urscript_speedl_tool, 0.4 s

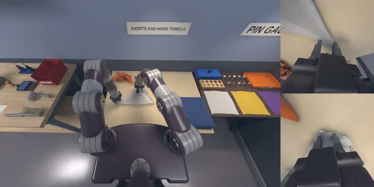R -6 804 563, 0 98 21, 100 0 1, 38. L -211 799 409, 1 100 1, -64 1 -77, 38. Base. Head 0 58. Camera 1627, 0 85 53, 100 0 0

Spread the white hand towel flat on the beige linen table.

speedl(in_tool([-0.001, -0.002, 0.002, 0.00, 0.00, 0.00]), a=5) # right
rq_move(153) # right
speedl(in_tool([0.000, 0.001, 0.020, 0.00, 0.00, 0.00]), a=5) # left
rq_move(151) # left
set_base([0.000, 0.000, 0.000])
set_head([0.00, 0.00])
